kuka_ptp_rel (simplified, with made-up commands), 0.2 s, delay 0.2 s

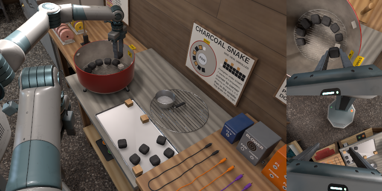R joints 113 26 -77 123 -59 97 -78, 380 -80 442, 0 0 -100, 0 100 0, 128. L joints 102 82 -111 67 96 -83 -45, 462 767 194, 0 -1 -100, 49 87 -1, 43. Torso joints 679. Base. Camera 578 -454 1034, 3 72 -70, 100 -1 3

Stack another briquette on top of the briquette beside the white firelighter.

R: PTP_REL {A1 -0.01, A2 0.06, A3 0.02, A4 0.04, A5 0.01, A6 0.00, A7 -0.01}
L: PTP_REL {A1 -2.94, A2 -0.72, A3 -0.46, A4 -2.73, A5 2.28, A6 2.52, A7 -2.50}
L: GRIP(34.4)
